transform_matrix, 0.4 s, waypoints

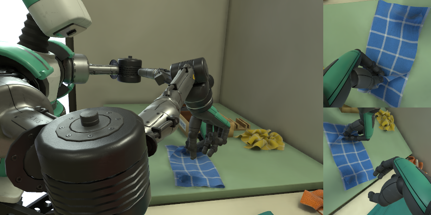R 495 -133 106, -10 -5 -99, 86 50 -11, 40, tips 15 19 124, 23 74 125, 7 74 125, -10 40 66, -21 39 59. L 537 63 27, -36 40 -84, -57 62 54, 0, tips 15 -40 126, 24 -50 126, 6 -51 127, -10 -43 56, -22 -41 51. Base. Camera 261 -689 377, 22 94 -26, 98 -21 4
right matrix: -0.498 0.862 -0.099 0.495 0.867 0.496 -0.048 -0.133 0.008 -0.109 -0.994 0.106; gripper: 0.040; thumb: 0.015 0.019 0.124; index: 0.023 0.074 0.125; middle: 0.007 0.074 0.125; ring: -0.010 0.040 0.066; little: -0.021 0.039 0.059
left matrix: -0.737 -0.572 -0.360 0.537 -0.676 0.621 0.397 0.063 -0.003 0.536 -0.844 0.027; gripper: 0.000; thumb: 0.015 -0.040 0.126; index: 0.024 -0.050 0.126; middle: 0.006 -0.051 0.127; ring: -0.010 -0.043 0.056; little: -0.022 -0.041 0.051
base: 0.000 0.000 0.000

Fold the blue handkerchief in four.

right matrix: -0.506 0.857 -0.098 0.495 0.863 0.503 -0.050 -0.133 0.007 -0.110 -0.994 0.106; little: -0.021 0.039 0.060
left matrix: -0.737 -0.573 -0.359 0.539 -0.676 0.622 0.396 0.060 -0.004 0.535 -0.845 0.024; thumb: 0.016 -0.054 0.121; index: 0.023 -0.044 0.123; middle: 0.006 -0.043 0.123; little: -0.021 -0.041 0.051
